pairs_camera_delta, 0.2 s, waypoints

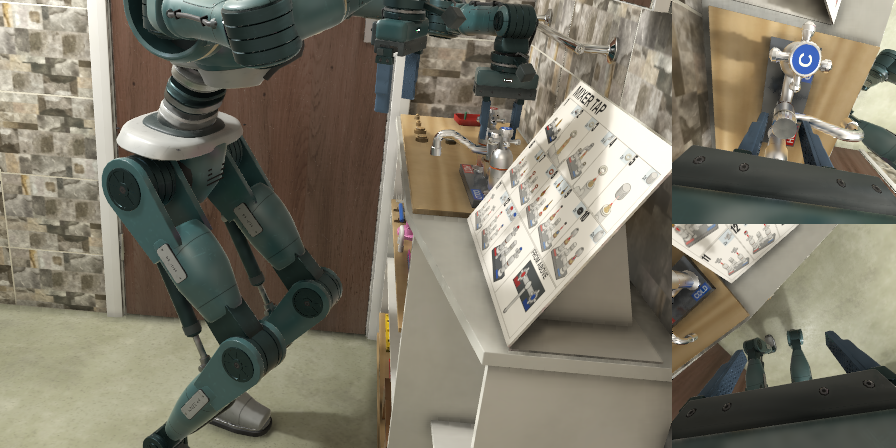R 95 -199 1104, -7 92 38, -41 32 -85, 110. L 310 -173 1346, -7 92 38, -99 -9 5, 44. Base. Camera 1204, 7 -92 -38

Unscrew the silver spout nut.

R: position x=+0 y=+0 z=+0 | L: position x=-1 y=+0 z=+0 rotation rx=+0.4 ry=+0.1 rz=-0.3 grip=-23
